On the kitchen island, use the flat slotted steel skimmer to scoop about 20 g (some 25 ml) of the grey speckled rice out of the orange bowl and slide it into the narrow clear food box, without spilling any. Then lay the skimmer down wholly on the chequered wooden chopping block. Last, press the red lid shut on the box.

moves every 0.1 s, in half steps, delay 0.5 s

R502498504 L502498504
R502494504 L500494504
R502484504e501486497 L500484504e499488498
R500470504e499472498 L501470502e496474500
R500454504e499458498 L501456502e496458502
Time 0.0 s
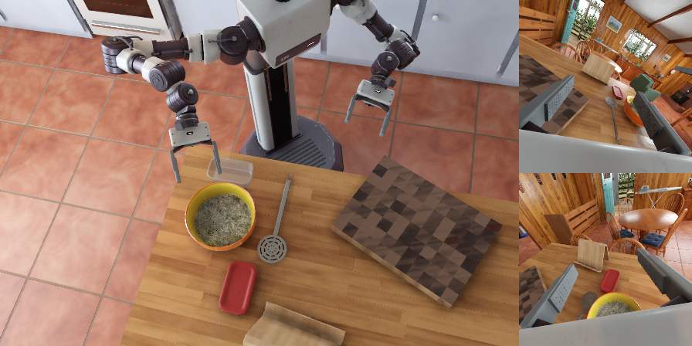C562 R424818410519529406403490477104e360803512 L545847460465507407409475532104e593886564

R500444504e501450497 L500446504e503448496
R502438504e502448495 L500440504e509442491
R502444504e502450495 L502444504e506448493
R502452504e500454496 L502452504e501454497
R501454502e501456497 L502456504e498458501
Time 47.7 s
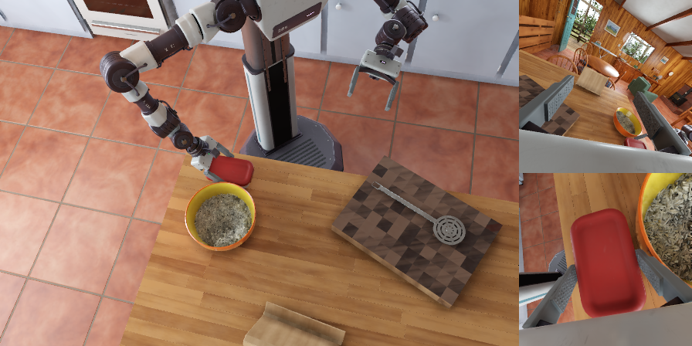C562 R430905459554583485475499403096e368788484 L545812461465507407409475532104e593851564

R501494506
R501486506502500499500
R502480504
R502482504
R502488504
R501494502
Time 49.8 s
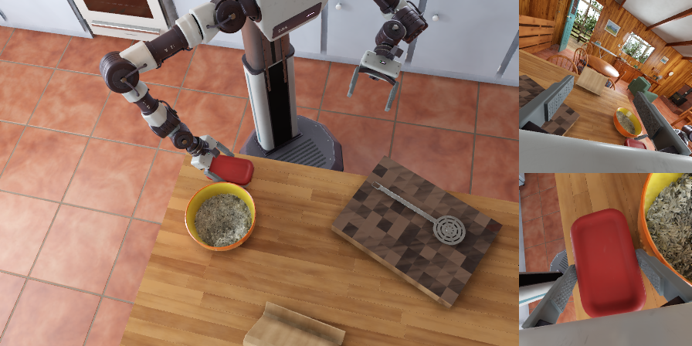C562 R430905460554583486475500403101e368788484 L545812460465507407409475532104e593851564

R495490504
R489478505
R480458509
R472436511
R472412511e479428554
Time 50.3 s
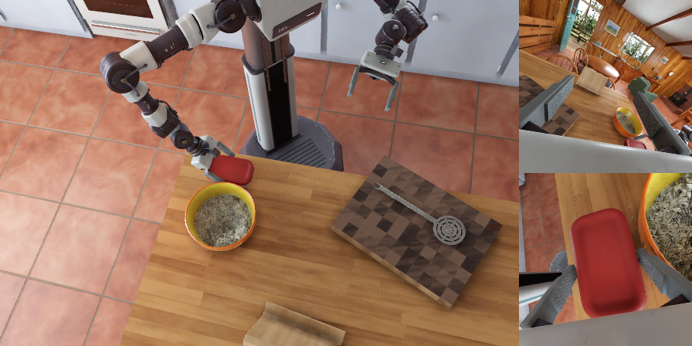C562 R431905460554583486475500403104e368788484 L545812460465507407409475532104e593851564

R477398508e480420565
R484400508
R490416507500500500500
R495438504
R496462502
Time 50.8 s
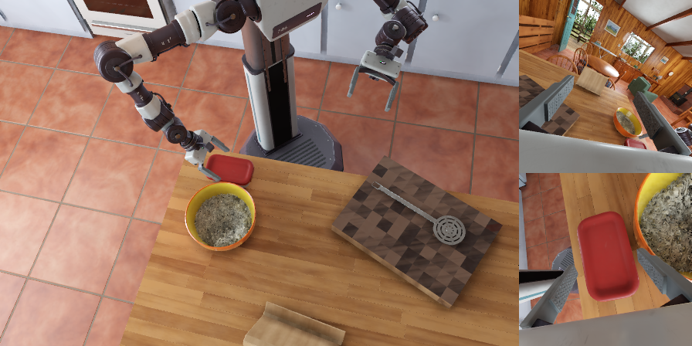C562 R426895461554583486475500403104e366781488 L545812460465507407409475532104e593851564

R498482501
hold
hold
hold
hold
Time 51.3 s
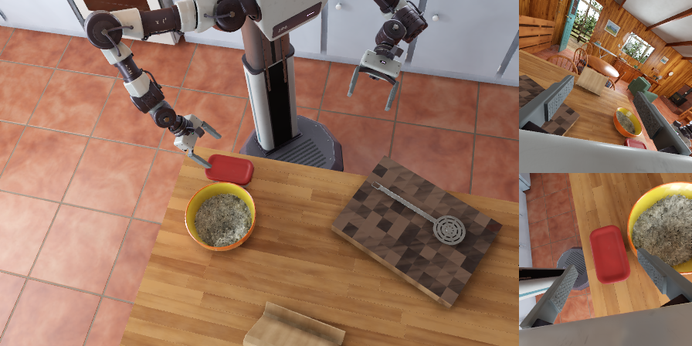C562 R423875463554583486475500403104e363764502 L545812461465507407409475532104e593851564

hold
hold
hold
hold
hold
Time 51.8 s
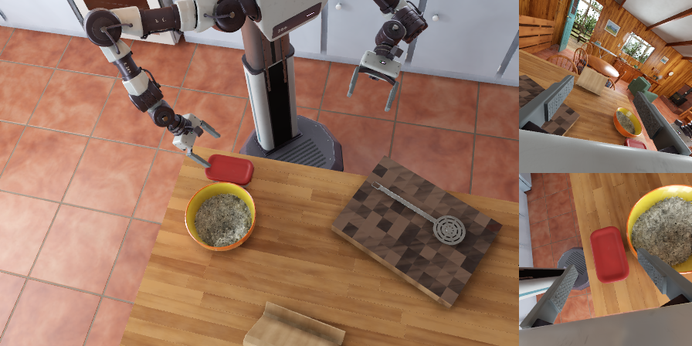C562 R422874462554583486475500403104e363762503 L545812460465507407409475532104e593851564

hold
hold
hold
hold
hold
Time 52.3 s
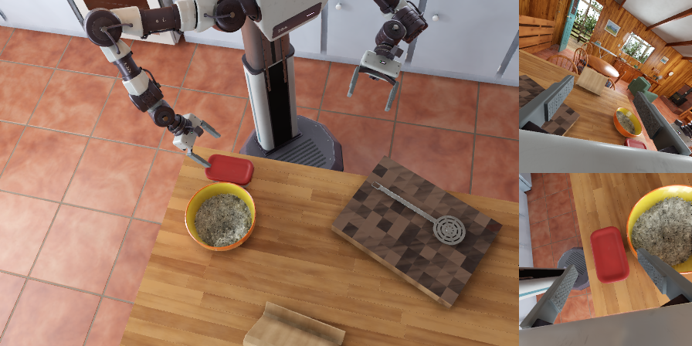C562 R422874462554583486475500403104e363762503 L545812460465507407409475532104e593851564

done
